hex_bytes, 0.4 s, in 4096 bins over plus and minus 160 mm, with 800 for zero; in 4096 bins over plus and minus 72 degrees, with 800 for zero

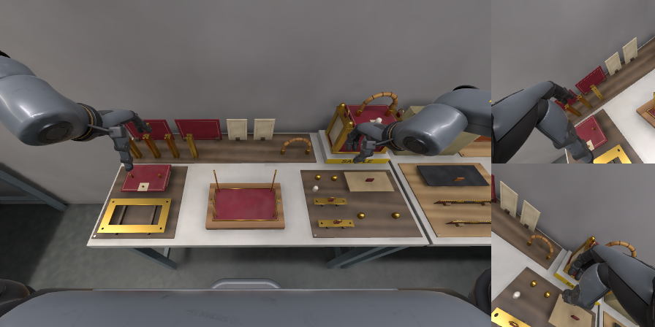R 318 463 363, 0 100 0, 0 0 100, 29, tips 17 24 123, 26 70 125, 6 70 125, -13 40 66. L -270 383 322, 0 100 0, 0 0 -100, 96, tips 17 13 122, 29 -106 123, 6 -107 125, -13 -40 67. Base. Head 0 55. Camera 1406, 0 82 57, 100 0 0

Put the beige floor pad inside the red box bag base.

3DF7BAB01800800800B13800800800800800800800800800800800800800800800800800800000800800800800800800800800800800800800800800800800800
